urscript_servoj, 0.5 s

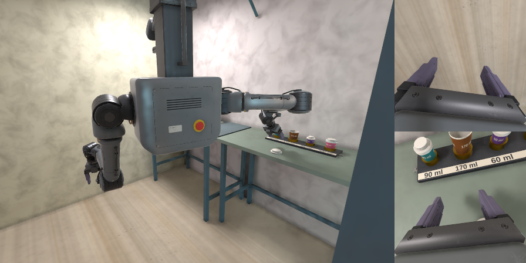R joints 88 129 -102 113 -50 -42 -40, 176 -779 886, 15 -69 -71, -98 -22 0, 77. L joints 13 3 5 88 36 -99 129, 501 332 677, 7 -6 -100, -19 -98 4, 94. Torso joints 326. Base. Camera -745 277 1299, 86 -43 -28, -45 -89 -1
servoj([1.5307, 2.2499, -1.7746, 1.9790, -0.8768, -0.7252, -0.6923]) # right
rq_move(46) # right
servoj([0.2250, 0.0511, 0.0882, 1.5395, 0.6214, -1.7335, 2.2447]) # left
rq_move(0) # left
set_torso([0.326])
set_base([0.000, 0.000, 0.0000])

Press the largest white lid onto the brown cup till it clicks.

servoj([1.4651, 2.4188, -1.8645, 2.2134, -0.8446, -0.8097, -0.5827]) # right
servoj([0.2259, 0.0498, 0.0880, 1.5362, 0.6225, -1.7306, 2.2437]) # left
set_base([0.000, 0.000, -0.0001])
